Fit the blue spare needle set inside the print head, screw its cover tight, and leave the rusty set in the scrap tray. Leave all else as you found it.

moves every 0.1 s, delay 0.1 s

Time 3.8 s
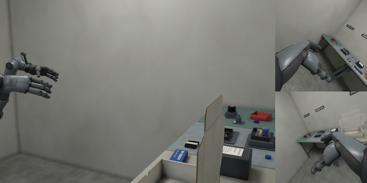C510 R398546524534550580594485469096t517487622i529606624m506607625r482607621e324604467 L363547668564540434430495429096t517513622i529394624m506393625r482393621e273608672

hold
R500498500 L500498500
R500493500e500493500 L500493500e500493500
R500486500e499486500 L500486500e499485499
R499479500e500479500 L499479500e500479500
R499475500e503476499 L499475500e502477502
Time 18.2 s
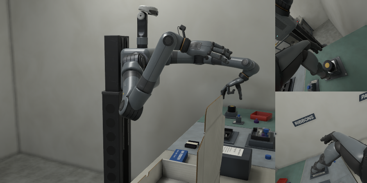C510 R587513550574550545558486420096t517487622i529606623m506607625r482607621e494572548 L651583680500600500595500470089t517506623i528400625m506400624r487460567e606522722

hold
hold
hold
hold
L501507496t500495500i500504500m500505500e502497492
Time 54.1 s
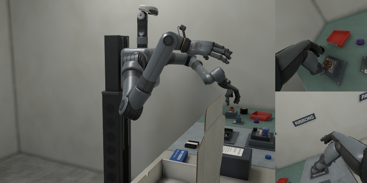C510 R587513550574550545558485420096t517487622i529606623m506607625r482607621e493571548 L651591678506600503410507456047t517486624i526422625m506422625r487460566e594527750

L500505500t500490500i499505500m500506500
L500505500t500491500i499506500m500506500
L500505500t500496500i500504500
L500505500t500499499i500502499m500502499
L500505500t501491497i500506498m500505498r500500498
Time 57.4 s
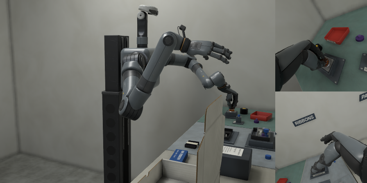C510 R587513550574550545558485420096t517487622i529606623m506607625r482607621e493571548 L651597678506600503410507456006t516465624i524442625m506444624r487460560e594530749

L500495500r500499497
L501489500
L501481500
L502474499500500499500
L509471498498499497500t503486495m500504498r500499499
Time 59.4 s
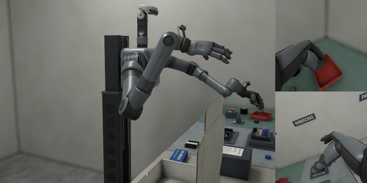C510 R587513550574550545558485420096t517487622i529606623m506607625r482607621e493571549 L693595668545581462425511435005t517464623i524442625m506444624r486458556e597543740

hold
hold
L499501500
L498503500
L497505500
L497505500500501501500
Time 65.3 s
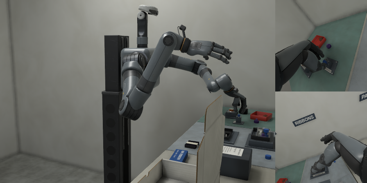C510 R587513550574550545558485420096t517487622i529606623m506607625r482607621e493571548 L649597641506600503410507456020t517472623i525435625m506435624r487460567e604539718

L500505500t500501500i500501500m500501500r500500499
L500505500t500498500i500502500m500502500r500500499
L500505500t499503501i500498501m500499501r500500502
L499505500r500500501
L499505500
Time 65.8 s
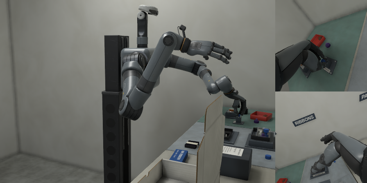C510 R587513550574550545558485420096t517487622i529606623m506607625r482607621e493571548 L649600641506600503410507456015t517469623i525438624m506438624r487460566e604540717

L500505500
L500500500
Lm500499500
hold
Lt501500500
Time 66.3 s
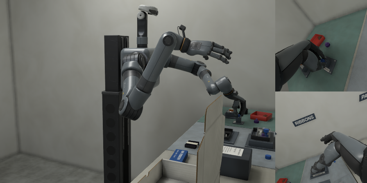C510 R587513550574550545558485420096t517487622i529606623m506607625r482607621e493571548 L649600641506600503410507456017t516470623i525436625m506437625r487460567e604541717

hold
hold
Lt500497500i500505499m500503500
Lt500496500i499506499m500505500
Lt500496500i499506500
Lt500496500i500499500m500505500
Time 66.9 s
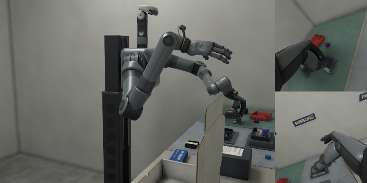C510 R587513550574550545558485420096t517487622i529606623m506607625r482607621e493571548 L649600641506600503410507456013t517468623i525439625m506438625r487460567e604541717

Lt500498500m500505500
Lt500501500m500505500
Lt500499500i500502500m500501500
Lt501493498i500505499m500502498r500500499
Lt501487496i499507498m500503497r500500497
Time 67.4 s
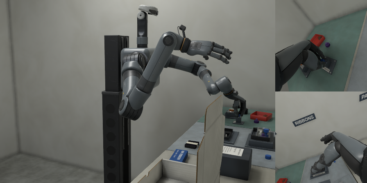C510 R587513550574550545558485420096t517487622i529606623m506607625r482607621e493571548 L649600641506600503410507456009t517467624i525439625m506444625r487460567e604541717

Lt501486495i499506498m500505497
Lr500500497
Lt501491497i500504499m500503499r500500497
hold
Lr500500497
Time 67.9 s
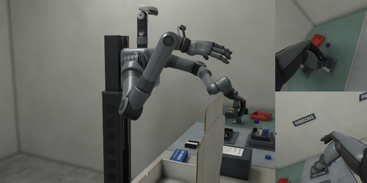C510 R587513550574550545558485420096t517487622i529606623m506607625r482607621e493571548 L649600641506600503410507456007t517465623i525441624m506444624r487460563e604541717

Lr500500497
L500499501
L500493501499500501500r500499497
L501486500
L501476500499500502500
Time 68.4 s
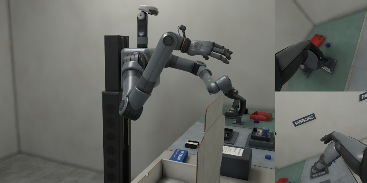C510 R587513550574550545558486420096t517487622i529606623m506607625r482607621e493571548 L649599641505600502410505456007t517465623i525441624m506444624r487459558e604540718

L501470504499500503500r500499499
L501471517498499503500
L502477530499499503500e496486531
L503487541499500502500e492488538
L503496546e488490541
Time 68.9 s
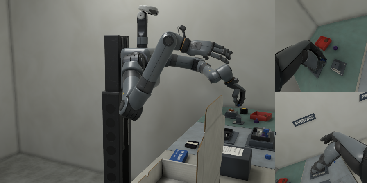C510 R587513550574550545558485420096t517487622i529606623m506607625r482607621e493571548 L650585650501600500410500455006t517464623i525441625m506444624r487458557e604534726

L502500547e485491540
L502500546t501491498i500506499r500499500e483489538
L502501540t501490497i499506498m500504498
L502502533t502489497i499507498
L501506520501500500500
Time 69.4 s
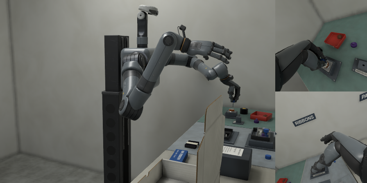C510 R587513551574550545558485420096t517487622i529606623m506607625r482607621e493571548 L651585674500600499410500456005t517464623i525441625m506444624r486457557e595529747

L501509508t501493498i500505498m500502499
L500507502
hold
L500500500
hold
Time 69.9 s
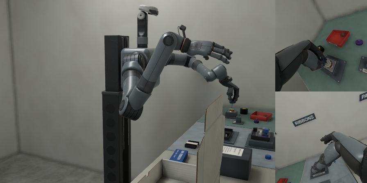C510 R587513550574550545558486420096t517487622i529606623m506607625r482607621e493571548 L651588678500600500410500456005t517464623i525441624m506444624r486457557e593529751

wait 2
L500501500
L500503500500500501500
L500505500
L500505500
L500505500
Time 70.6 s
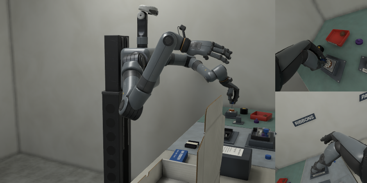C510 R587513550574550545558485420096t517487622i529606623m506607625r482607621e493571548 L652589678499600500410500456005t517464623i525441624m506444624r486457557e593529750

L500506500
L499506500
L499505500
L500505500
L500505500
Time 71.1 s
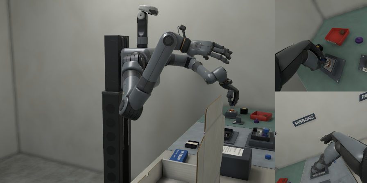C510 R587513550574550545558485420096t517487622i529606623m506607625r482607621e493571548 L651592678499600500410499456005t517464623i525441624m506444624r486457557e593531750

L499505500
L499505501
L500505501
L500505500
L500505500
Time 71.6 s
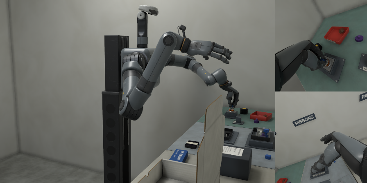C510 R587513550574550545558485420096t517487622i529606623m506607625r482607621e493571548 L651595678499600500410500456005t517464623i525441624m506444624r486457557e593532750

L500505500
L500505500
L500505500
L500500500t502491497
hold
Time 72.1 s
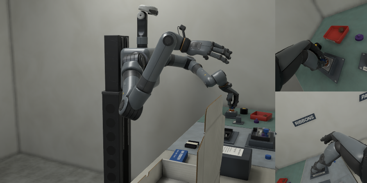C510 R587513550574550545558485420096t517487622i529606623m506607625r482607621e493571548 L651597678500600500410500456005t516465623i525442624m506444624r486457557e593533750

L500500500
Li500506498
hold
hold
L500500500500499500500t501494499i500504499
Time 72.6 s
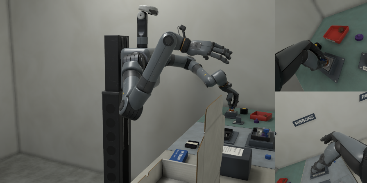C510 R587513550574550545558485420096t517487622i529606623m506607625r482607621e493571548 L651597678500600500410500456005t517464623i525441624m506444624r486457557e593533750

Lt500499500i500501500m500501500
L500500500500499500500t500501500i500499500m500499500
L500499500500498500500t500501500i500498500m500498500
L500494500500499500500t500502500i500498500m500497500
L501487500500501500500t500502500i500497500m500497500
